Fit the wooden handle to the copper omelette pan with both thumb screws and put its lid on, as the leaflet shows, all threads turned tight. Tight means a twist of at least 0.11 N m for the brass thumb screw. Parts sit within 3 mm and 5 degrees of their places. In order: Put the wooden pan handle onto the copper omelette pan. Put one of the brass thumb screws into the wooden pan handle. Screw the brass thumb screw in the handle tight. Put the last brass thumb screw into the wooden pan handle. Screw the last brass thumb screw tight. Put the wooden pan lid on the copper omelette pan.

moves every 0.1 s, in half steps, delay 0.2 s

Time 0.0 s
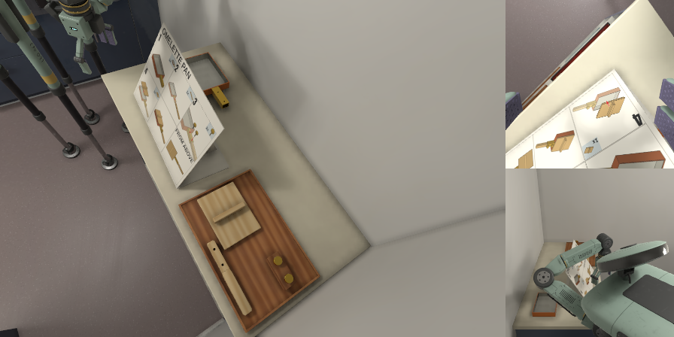C563 R413655405500600500520500598120e452623481

hold
R500494500
R500482500e500482500
R500470500e500468500
R500468500e501466502
R500480500e500478500
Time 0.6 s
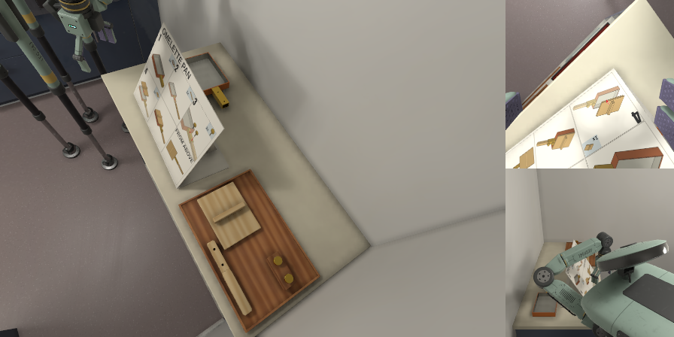C563 R414652404500600500520500598120e452620481

hold
hold
hold
hold
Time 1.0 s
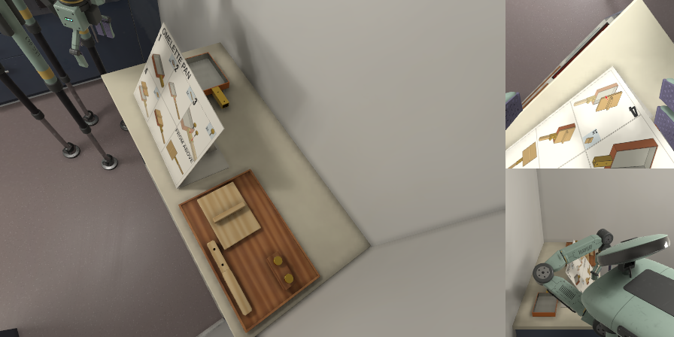C563 R414649404500600500520500598120e452617481

hold
B499496502
B497489506
B494481511
B491475515
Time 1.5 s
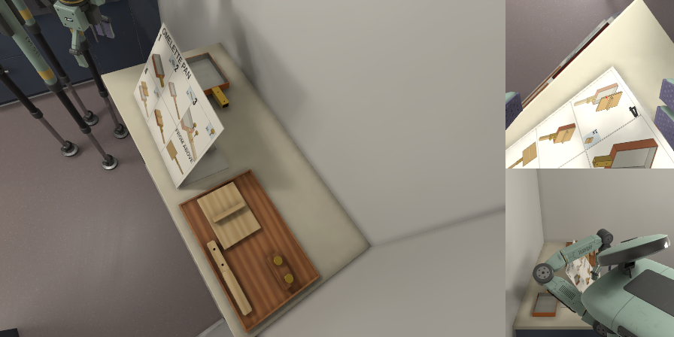C563 R413649404500600500519500598120e451617480

B489468518
B489464521
B488461523
B488459524
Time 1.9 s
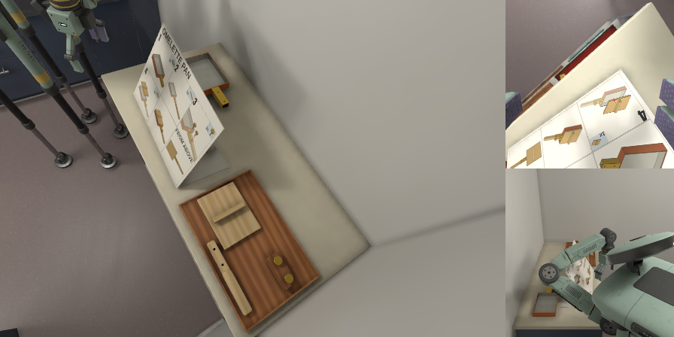C563 R410649397500600500514500599120e445617476

B487458524
B488460522
B489464520
B490469519
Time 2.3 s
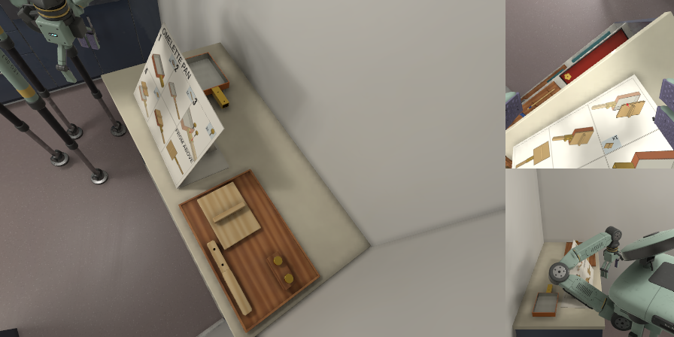C563 R408649388500600500508500600120e436617469

B492475515
B494482511
B496489507
B498496503
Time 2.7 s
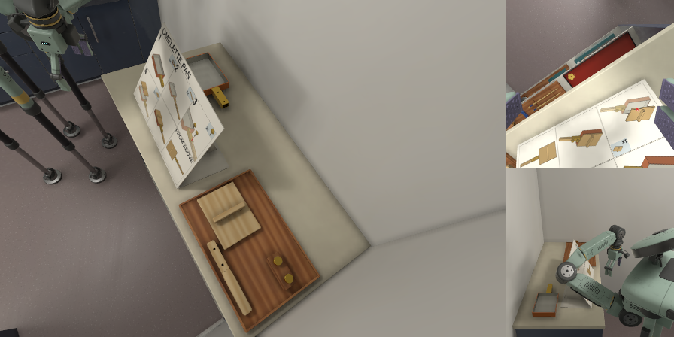C563 R406649382500600500503500600120e431617464

B500497501
B502494502
B503489505
B503485508
